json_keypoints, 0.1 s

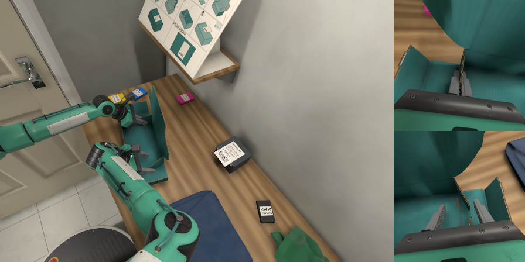R 489 137 53, 66 -20 -72, -29 -96 0, 64. L 594 344 28, 65 -24 -72, -36 -93 -1, 2. Base. Camera 330 -204 803, 46 37 -81, 75 -64 13
{"right": {"points": [409.3, 160.7, 139.2, 501.3, 176.6, 53.0, 476.8, 96.6, 52.7]}, "left": {"points": [515.4, 372.5, 114.1, 589.7, 333.3, 27.7, 597.7, 354.1, 28.0]}, "base": [0.0, 0.0, 0.000]}

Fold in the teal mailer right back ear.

{"right": {"points": [400.5, 142.3, 181.2, 483.7, 169.0, 88.0, 459.0, 85.0, 83.1]}, "left": {"points": [514.9, 372.5, 109.8, 590.2, 333.7, 24.3, 597.7, 352.6, 24.6]}, "base": [0.1, -0.1, 0.000]}
